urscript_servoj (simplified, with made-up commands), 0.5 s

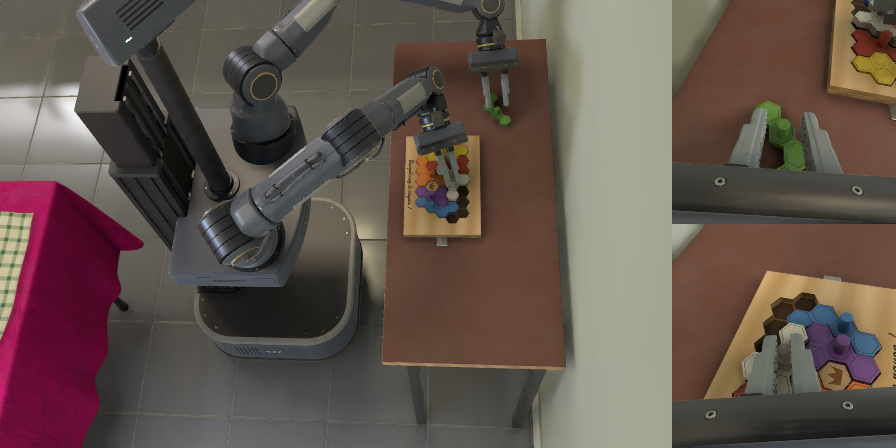R joints -34 72 13 67 108 -101 139, 524 -8 807, 28 -79 -55, -94 -33 0, 10. L joints 38 64 48 57 -7 69 87, 628 203 802, 11 -81 -57, -99 -13 0, 30. Torso joints 379. Base. Camera 519 -868 2386, -14 42 -89, 99 7 -13
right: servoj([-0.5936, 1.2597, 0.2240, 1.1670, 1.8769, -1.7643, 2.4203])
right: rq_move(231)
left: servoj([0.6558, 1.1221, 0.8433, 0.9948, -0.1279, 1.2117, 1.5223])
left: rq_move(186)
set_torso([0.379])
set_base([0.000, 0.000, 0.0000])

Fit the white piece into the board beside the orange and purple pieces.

right: servoj([-0.5895, 1.2792, 0.2204, 1.1642, 1.8737, -1.7520, 2.4322])
right: rq_move(255)
left: servoj([0.6517, 1.1468, 0.8407, 1.0036, -0.1373, 1.1817, 1.5175])
set_base([0.000, 0.000, -0.0003])
